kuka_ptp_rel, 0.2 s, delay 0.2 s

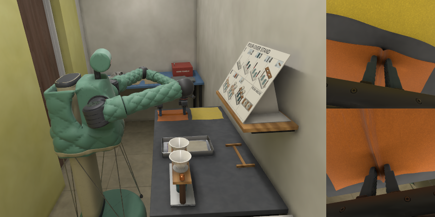R joints 99 -14 -105 101 96 -71 115, 444 380 834, 0 0 -100, -4 -100 0, 16. L joints 91 68 -100 120 -95 81 -130, 646 371 833, 0 0 -100, -3 -100 0, 17. Torso joints 578. Base. Camera 398 -1450 1626, 4 93 -38, 100 -6 -6

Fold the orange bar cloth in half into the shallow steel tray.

R: PTP_REL {A1 -0.11, A2 0.00, A3 -0.03, A4 -0.06, A5 0.01, A6 0.02, A7 -0.06}
R: GRIP(11.5)
L: PTP_REL {A1 -0.03, A2 -0.04, A3 0.04, A4 -0.05, A5 -0.03, A6 -0.13, A7 -0.01}
L: GRIP(11.6)
